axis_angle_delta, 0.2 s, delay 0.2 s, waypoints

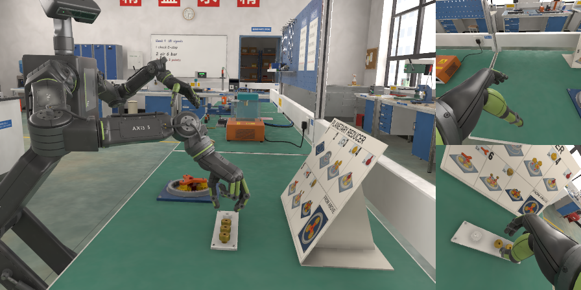R 524 -474 71, 0 0 -100, 95 -31 0, 36, tips 14 22 124, 23 72 125, 6 73 126, -10 41 66, -22 39 60. L 438 272 254, 12 -53 -84, -98 -22 -1, 96, tips 15 12 123, 21 -106 124, 4 -106 125, -13 -107 122, -28 -104 102. Base. Camera 399 -1332 399, 11 97 -20, 99 -11 2

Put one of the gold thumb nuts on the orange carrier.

right position: -0.1 0.1 -1.5; thumb: 0.0 0.0 0.0; index: 0.0 0.0 0.1; middle: 0.0 0.0 0.0; ring: 0.0 0.0 -0.1; little: 0.1 0.0 0.0
left position: 0.0 0.0 0.0; rotation: -0.97 -0.07 -0.25 0.6
base: 0.0 0.1 0.0
